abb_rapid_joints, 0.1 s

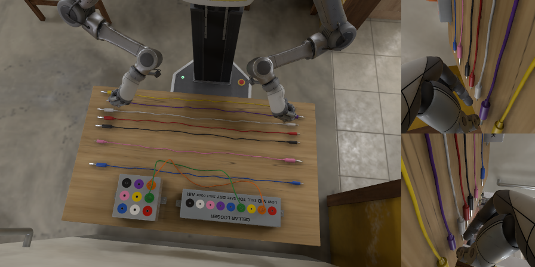R joints 5 50 -66 123 -32 -107 48, 385 -378 33, 0 -81 -59, 100 1 0, 4, tips 16 36 134, 17 66 135, 7 47 80, -11 43 71. L joints 1 40 -60 121 -39 -107 39, 383 337 35, 0 80 -59, -100 0 0, 7, tips 16 -35 133, 17 -68 135, 7 -47 80, -11 -43 71. Torso joints 831. Base. Camera 830 27 1045, -31 -4 -95, -10 99 -1
T_ROB_R: MoveAbsJ [5.3,50.2,-66.2,122.9,-31.8,-106.6,48.0], vmax, fine, tool0;
T_ROB_R: g_MoveTo 4.3;
T_ROB_R: Set_thumb [16.2,36.3,134.2];
T_ROB_R: Set_index [16.9,66.3,134.9];
T_ROB_R: Set_middle [6.9,47.4,79.7];
T_ROB_R: Set_ring [-10.9,43.3,70.7];
T_ROB_L: MoveAbsJ [1.2,40.1,-60.4,121.2,-39.0,-106.8,38.6], vmax, fine, tool0;
T_ROB_L: g_MoveTo 6.6;
T_ROB_L: Set_thumb [16.0,-34.8,133.5];
T_ROB_L: Set_index [17.2,-67.8,134.7];
T_ROB_L: Set_middle [7.1,-47.4,79.7];
T_ROB_L: Set_ring [-10.7,-43.4,70.9];
Set_torso [830.6];
Set_base [0.0,0.0,0.0];

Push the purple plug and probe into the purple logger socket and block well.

T_ROB_R: MoveAbsJ [5.2,49.0,-67.3,119.3,-33.0,-105.4,49.4], vmax, fine, tool0;
T_ROB_R: g_MoveTo 6.3;
T_ROB_R: Set_thumb [15.6,33.9,134.6];
T_ROB_R: Set_index [16.5,67.2,135.2];
T_ROB_R: Set_middle [6.8,47.1,79.9];
T_ROB_R: Set_ring [-10.9,43.3,72.1];
T_ROB_L: MoveAbsJ [-1.1,37.6,-58.6,117.0,-42.1,-103.7,37.8], vmax, fine, tool0;
T_ROB_L: g_MoveTo 3.9;
T_ROB_L: Set_thumb [16.4,-39.6,132.7];
T_ROB_L: Set_index [17.5,-63.9,133.8];
T_ROB_L: Set_middle [7.0,-47.6,79.0];
T_ROB_L: Set_ring [-10.7,-43.6,70.8];
Set_torso [831.7];
Set_base [0.1,0.1,0.0];
